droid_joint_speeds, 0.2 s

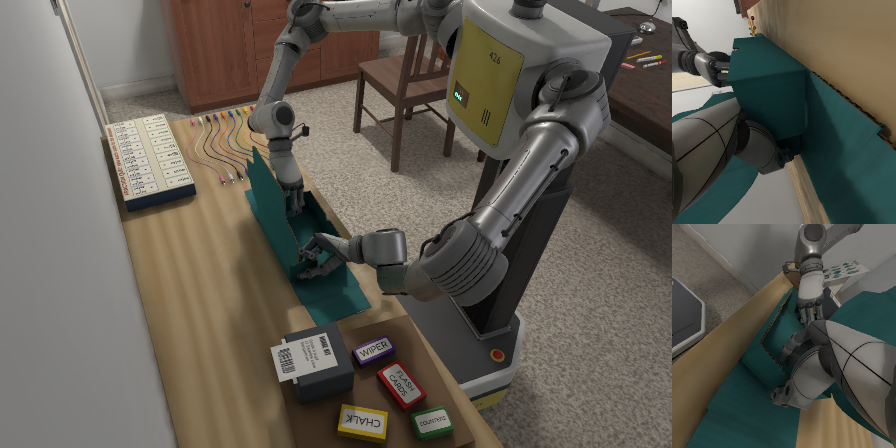R joints 59 59 -89 94 -66 31 106, 533 -148 45, 15 1 -99, -7 100 0, 45, tips 14 20 134, 25 81 135, 7 81 135, -11 43 71. L joints 66 43 -123 105 -44 -55 63, 571 78 28, 86 9 -51, -11 99 0, 0, tips 17 -42 133, 26 -56 134, 6 -56 134, -11 -46 60. Torso joints 757. Base. Camera 779 806 911, -27 -67 -69, -94 35 3

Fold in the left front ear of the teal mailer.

[0.12, -0.06, -0.12, 0.12, -0.17, -0.12, 0.30, 0.57, 0.000, 0.000, 0.000, 0.000, 0.000, 0.000, 0.000, 0.000, 0.000, 0.000, 0.000, 0.000, 0.00, 0.00, 0.00, 0.00, 0.01, 0.00, 0.00, 1.00, 0.000, 0.000, 0.000, 0.000, 0.000, 0.000, 0.000, 0.000, 0.000, 0.000, 0.000, 0.000, 0.000, 0.000, 0.000, 0.00]
